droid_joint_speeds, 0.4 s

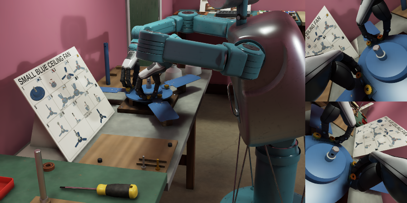R joints 115 29 -95 90 99 -50 -10, 608 -30 78, 0 0 -100, 37 93 0, 20, tips 15 29 124, 24 64 125, 6 64 125. L joints 124 23 -103 126 64 -96 122, 506 77 77, 0 -1 -100, -95 -32 0, 20, tips 16 -29 124, 24 -65 125, 6 -65 125. Torso joints 96. Base. Camera 146 1512 616, 22 -91 -36, -97 -23 -2

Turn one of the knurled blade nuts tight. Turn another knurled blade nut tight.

[-0.25, -0.56, 0.46, -1.21, 0.73, -1.24, -2.37, 0.79, 0.000, 0.000, 0.000, 0.000, 0.002, 0.000, 0.000, 0.000, 0.000, 0.26, -0.57, -0.28, -0.74, 1.06, -0.24, 1.40, 0.79, 0.000, 0.000, 0.000, 0.000, 0.000, 0.000, 0.000, 0.000, 0.000, -0.001, 0.000, 0.000, 0.000]
